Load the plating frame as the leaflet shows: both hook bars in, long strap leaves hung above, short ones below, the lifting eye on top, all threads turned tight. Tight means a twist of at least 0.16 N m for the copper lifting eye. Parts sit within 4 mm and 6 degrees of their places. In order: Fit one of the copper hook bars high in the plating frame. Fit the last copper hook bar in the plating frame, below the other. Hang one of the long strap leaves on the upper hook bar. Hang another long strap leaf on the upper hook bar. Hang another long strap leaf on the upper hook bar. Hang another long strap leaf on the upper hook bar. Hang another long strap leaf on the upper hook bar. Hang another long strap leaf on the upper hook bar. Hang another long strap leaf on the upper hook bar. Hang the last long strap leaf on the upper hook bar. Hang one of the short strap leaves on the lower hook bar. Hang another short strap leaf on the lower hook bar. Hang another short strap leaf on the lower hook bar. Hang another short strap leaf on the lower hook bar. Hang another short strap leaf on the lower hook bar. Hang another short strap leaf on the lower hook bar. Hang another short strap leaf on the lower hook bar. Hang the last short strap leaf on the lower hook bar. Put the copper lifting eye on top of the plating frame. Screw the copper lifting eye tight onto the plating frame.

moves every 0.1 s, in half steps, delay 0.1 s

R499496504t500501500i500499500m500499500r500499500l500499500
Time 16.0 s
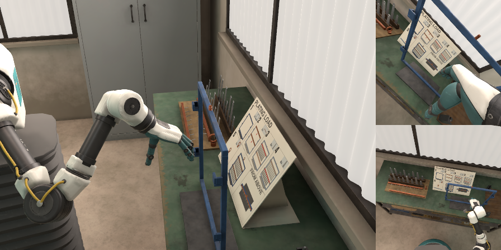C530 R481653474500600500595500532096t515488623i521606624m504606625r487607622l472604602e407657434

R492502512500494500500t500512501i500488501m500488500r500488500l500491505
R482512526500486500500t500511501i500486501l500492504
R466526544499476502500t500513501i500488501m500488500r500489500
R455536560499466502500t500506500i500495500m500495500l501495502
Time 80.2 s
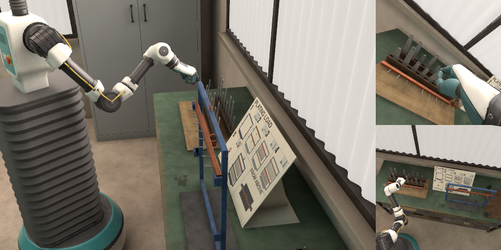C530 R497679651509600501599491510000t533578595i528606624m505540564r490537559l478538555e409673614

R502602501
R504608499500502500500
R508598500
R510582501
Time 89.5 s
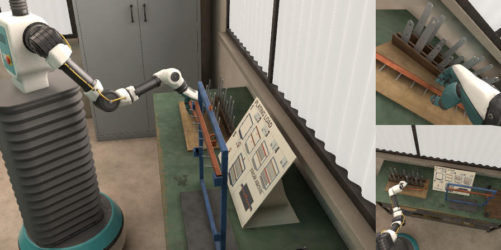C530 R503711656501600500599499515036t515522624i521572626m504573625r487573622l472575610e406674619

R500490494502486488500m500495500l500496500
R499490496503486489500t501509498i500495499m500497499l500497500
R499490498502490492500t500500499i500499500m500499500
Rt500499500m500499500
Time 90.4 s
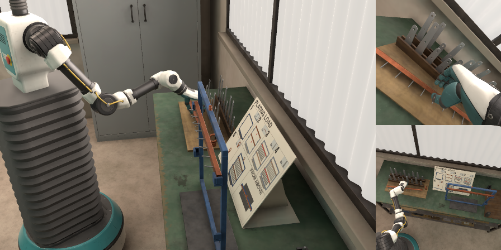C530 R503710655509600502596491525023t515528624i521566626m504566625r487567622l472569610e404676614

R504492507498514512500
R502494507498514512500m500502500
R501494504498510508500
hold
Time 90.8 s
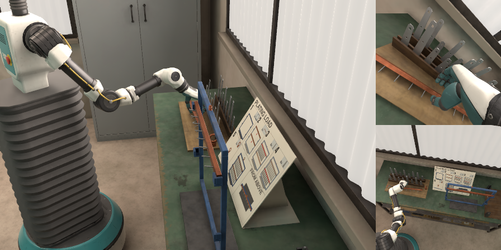C530 R504709656502600500599498517036t515521624i521573626m504572625r487573622l473575610e407674618

hold
hold
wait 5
R496508499
R496522499
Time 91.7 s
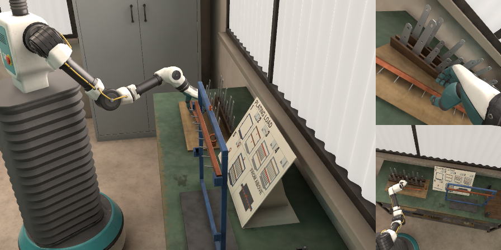C530 R504709657501600500599499515036t515521624i521573626m504572625r487573622l473575610e407673619

R494532500
R496530501
R494528500
R492522500
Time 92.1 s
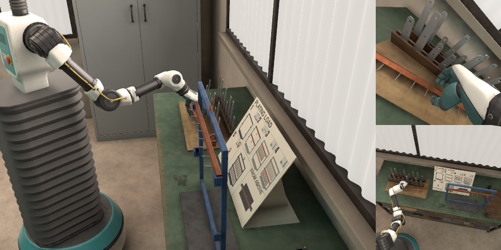C530 R504715657501600500599500515036t515521624i521573626m504572625r487573622l473575610e406674619

R486512498
R484498497
R488480498500500500500
R496468499
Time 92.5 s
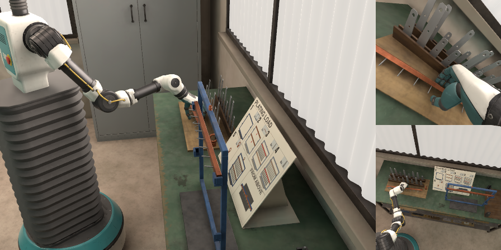C530 R502718656501600500599499515037t515521624i521573626m504573625r487573622l473575610e405675619

R502460501
R504462501
R502474501
hold
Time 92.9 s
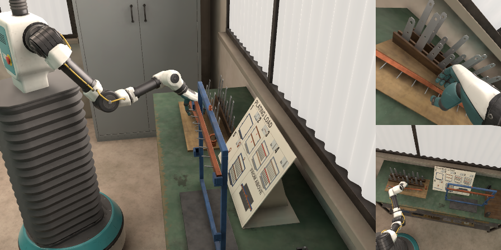C530 R502712656501600500599500515037t515521624i521573626m504573625r487573622l473575610e406674618

R498494501
hold
hold
R498494499502494494500t500505501i500494500m500495500r500494500l500497500
R499492498503488490500
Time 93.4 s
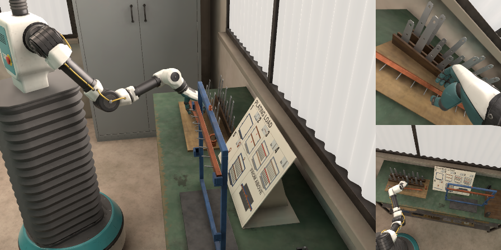C530 R502711656500600500599500515037t515521624i521573626m504573625r487573622l473575610e406674618

R500490494502486488500t500505500i500495500m500495500
R502490494502486488500t500505499i500497499m500499500l500496499
R501492498501490490500t501513497i500492498m500496499
Rt500501500i501500500m500499500l500498500
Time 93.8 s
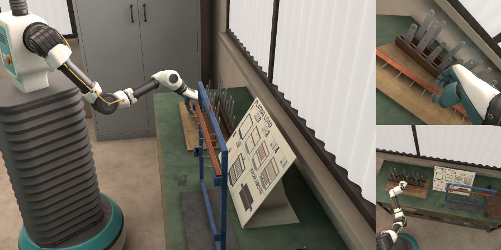C530 R503710656507600501597492523025t515527624i521567625m504567625r487567622l473571609e404676615

Rt500497501
Ri500504501
hold
hold
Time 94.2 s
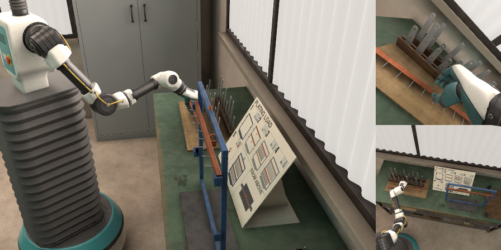C530 R503710656510600502596490525023t515527625i521566625m504566625r487567622l473569609e404676614

R499494502500506506500t500494500i500506500m500506500r500506500l500506500
R501492502499512510500
R503490505498514512500m500505500
R501494504498514512500
R501492504500510508500t500499500
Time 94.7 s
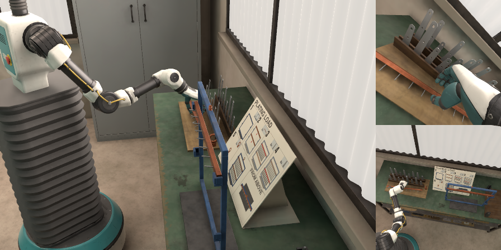C530 R504709656504600501598496519034t515522625i521572625m504572625r487572622l473574609e406674617

R499494502499506504500
hold
hold
hold
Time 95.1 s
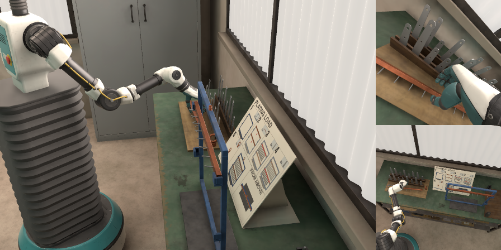C530 R504709657500600500599500514036t515521625i521572625m504572625r487573622l473575609e408673619

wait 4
R498510501
R498522501
R498532499498498499500
R498532499
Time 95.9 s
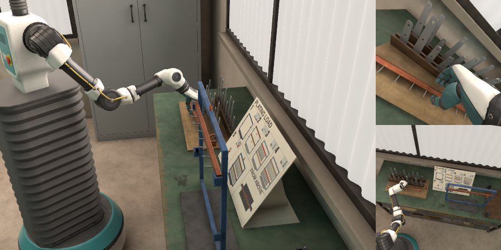C530 R504711657500600500599500514036t515521625i521572625m504572625r487573622l473575609e407673619

R494530498
R490522499
R486512498
R484498499
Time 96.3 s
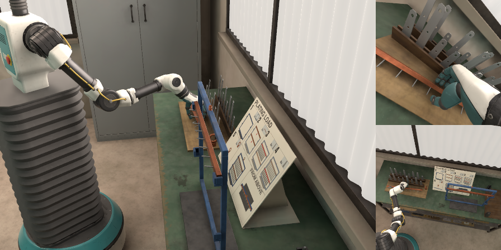C530 R503718656500600499599500515036t515521625i521572625m504572625r487573622l473575609e406674619

R490480499
R496466501
R502460501
R504462501
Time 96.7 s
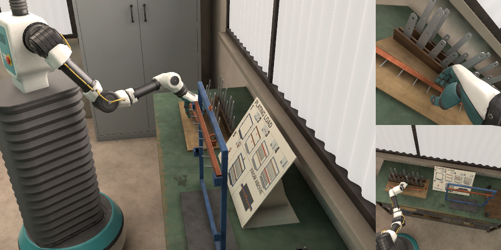C530 R502715656501600499599499515036t515521625i521572625m504573625r487573622l473575609e405675618

R502476501
hold
hold
hold
R499492498502496494500t500506500i500495500m500495500r500494500l500496500
